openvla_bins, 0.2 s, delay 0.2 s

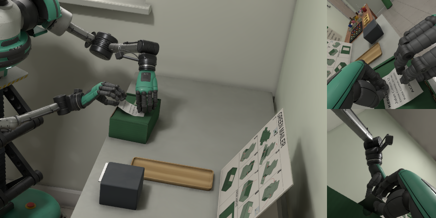R -151 -34 1952, 93 37 2, 34 -82 -47, 16, tips 16 31 124, 21 62 125, 4 62 125, -12 62 122, -28 65 109. L -79 1 1943, -3 90 44, 2 -44 90, 0, tips 13 -42 122, 22 -48 125, 4 -50 125, -13 -51 122, -28 -53 109. Base. Camera 975, 11 -89 -45

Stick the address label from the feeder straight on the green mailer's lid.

128 129 128 128 128 128 35 128 130 128 128 127 127 128 127 128 128 126 128 128 125 128 128 128 128 128 128 128 0 128 128 128 128 128 128 128 128 128 128 128 128 128 128 128 128 128 128
